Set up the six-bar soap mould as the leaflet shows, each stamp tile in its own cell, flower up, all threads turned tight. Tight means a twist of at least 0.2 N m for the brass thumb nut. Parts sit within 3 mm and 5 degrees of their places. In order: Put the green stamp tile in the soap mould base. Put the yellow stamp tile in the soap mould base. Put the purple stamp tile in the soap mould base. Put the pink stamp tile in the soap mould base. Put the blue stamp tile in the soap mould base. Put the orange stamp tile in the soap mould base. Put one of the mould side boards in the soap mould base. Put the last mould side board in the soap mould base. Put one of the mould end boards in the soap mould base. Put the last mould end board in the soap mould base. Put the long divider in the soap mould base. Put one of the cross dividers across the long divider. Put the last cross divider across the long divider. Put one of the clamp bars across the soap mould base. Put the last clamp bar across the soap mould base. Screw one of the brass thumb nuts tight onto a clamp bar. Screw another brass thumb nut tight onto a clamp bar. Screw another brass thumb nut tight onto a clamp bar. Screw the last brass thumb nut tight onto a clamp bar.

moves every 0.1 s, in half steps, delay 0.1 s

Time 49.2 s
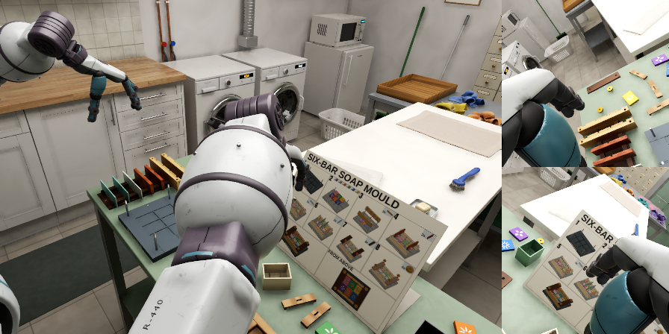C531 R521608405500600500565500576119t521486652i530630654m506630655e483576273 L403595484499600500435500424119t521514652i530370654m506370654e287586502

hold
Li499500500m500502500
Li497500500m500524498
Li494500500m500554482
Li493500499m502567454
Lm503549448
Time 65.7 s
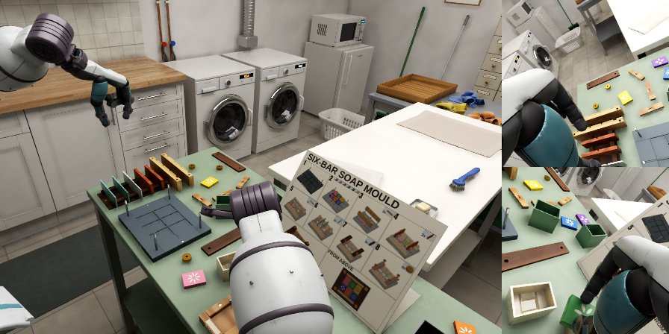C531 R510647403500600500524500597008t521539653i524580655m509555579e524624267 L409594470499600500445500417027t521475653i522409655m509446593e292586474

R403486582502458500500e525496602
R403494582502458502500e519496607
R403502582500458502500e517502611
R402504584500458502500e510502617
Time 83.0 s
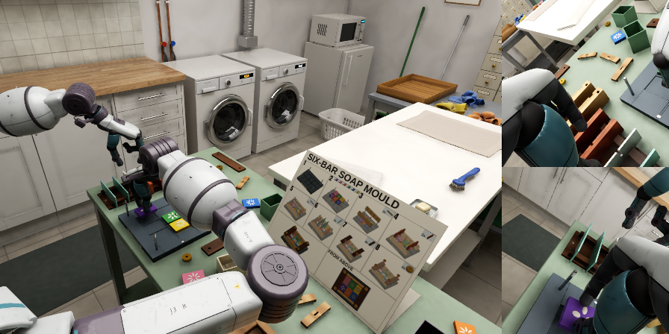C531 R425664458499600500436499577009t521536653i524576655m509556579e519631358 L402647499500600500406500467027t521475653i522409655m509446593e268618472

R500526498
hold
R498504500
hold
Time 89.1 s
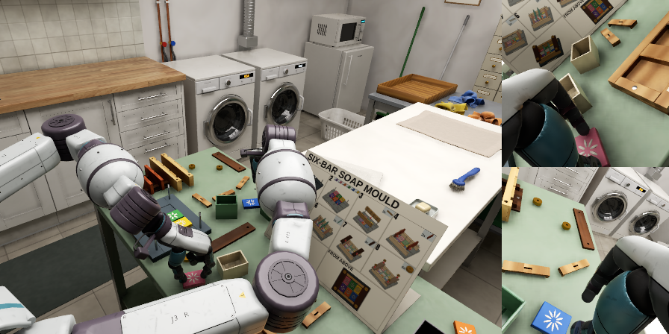C531 R516656486499600501480499598016t521532653i523583655m509554593e522626352 L471671401500600500406500467019t521471654i523417655m509446588e365614477

L466454568500488500500m500500496e435470518
L456452585500486500500e418478521
L454452593500484502500m500500496e413480520
L454458599500484502500e411482516
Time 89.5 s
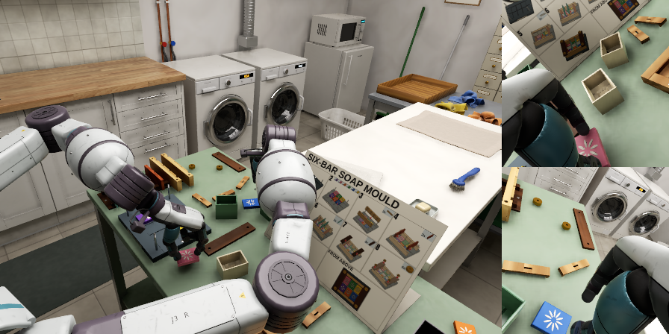C531 R515656486499600501480499598016t521532653i523583655m509554593e522626352 L465663414500600500408500460019t521471654i523417655m509446584e353610480

L451470601500484502500m500500497e409492514
L451484603500482500500m500499498e407500512
L451494605500482500500e411506508
L449508605502482500500e413516506
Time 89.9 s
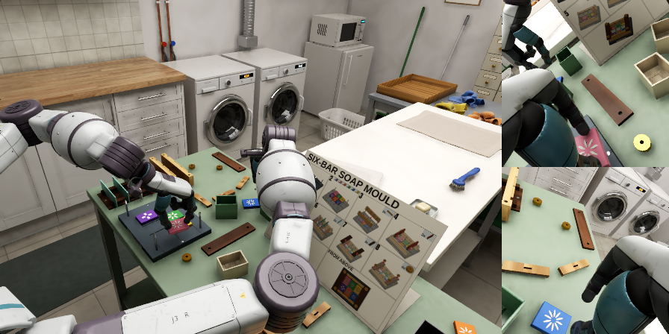C531 R516656486499600501480499598016t521532653i523583655m509554593e522626352 L454656436500600500414500448019t521471654i523417655m509446580e333608484

L451518603502482500500m500499499e420518503
L456522595500484502500e432516500
L461522582500486502500e444518498
L470518560502490500500e460516497
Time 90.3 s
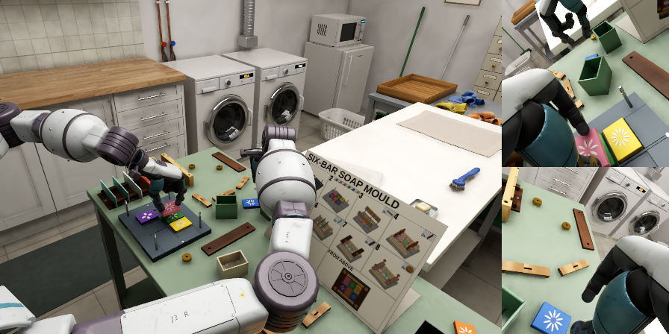C531 R515656486499600501480499598016t521532653i523583655m509554593e522626352 L444659458500600500422500438020t521471654i523417655m509445579e315611484

L481512541502492500500e474508498
L491506519
L498502506
hold
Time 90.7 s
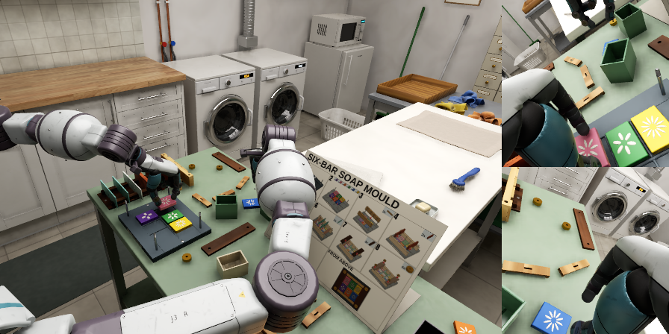C531 R515656486499600501480499598016t521532653i523583655m509554593e522626352 L439662468500600500426500433020t521471654i523417655m509445579e308614484

hold
L496518500496500494500
L492536499493500490500
L492536499
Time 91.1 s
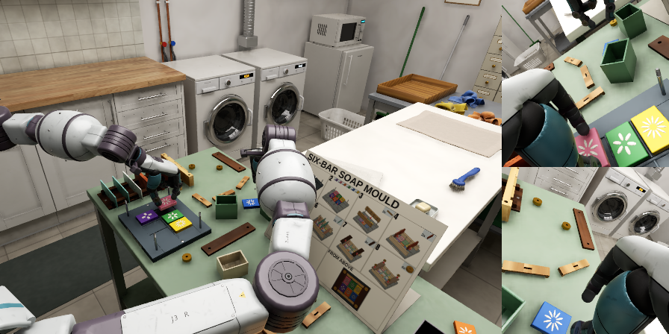C531 R516656486499600501480499598016t521532653i523583655m509554593e522626352 L439664468502600498426500433020t521471654i523417655m509445579e305617484

L498524500498500498500
L502512498
hold
hold
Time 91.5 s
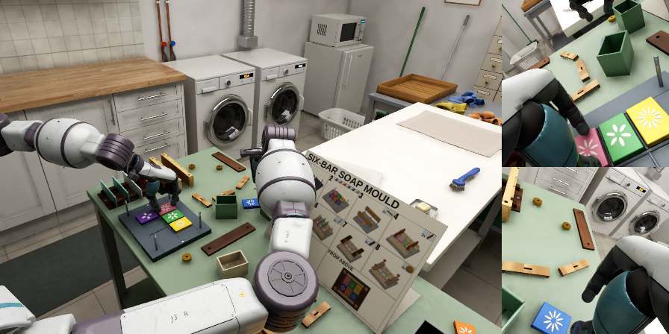C531 R515656486499600501480499598016t521532653i523583655m509554593e522626352 L438669468504600497426501433020t521471654i523417655m509445579e304620484

hold
hold
L500502500
R496508500 Lt501489498i501510498m500500501
R488524499 L500500500t501495499i500503499m500501506
